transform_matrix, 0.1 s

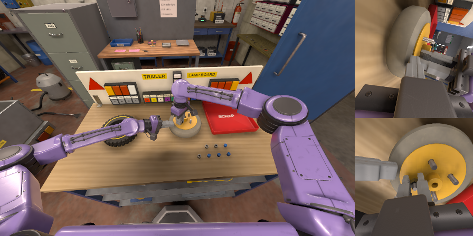R 549 -22 74, 0 0 -100, 78 -63 0, 17. L 538 27 67, 37 -85 -36, 14 -33 93, 0. Base. Head -1 48. Camera 127 -1 569, 67 -1 -74, -1 -100 0
right matrix: 0.629 0.777 0.004 0.549 0.777 -0.629 -0.001 -0.022 0.002 0.003 -1.000 0.074; gripper: 0.017
left matrix: 0.917 0.142 0.374 0.538 0.400 -0.334 -0.854 0.027 0.004 0.932 -0.363 0.067; gripper: 0.000
base: 0.000 0.000 0.000
head: -0.014 0.839

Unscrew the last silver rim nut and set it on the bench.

right matrix: 0.259 0.966 0.004 0.547 0.966 -0.259 0.001 -0.021 0.001 0.003 -1.000 0.073; gripper: 0.000
left matrix: 0.917 0.147 0.372 0.538 0.400 -0.345 -0.849 0.027 0.003 0.927 -0.376 0.061
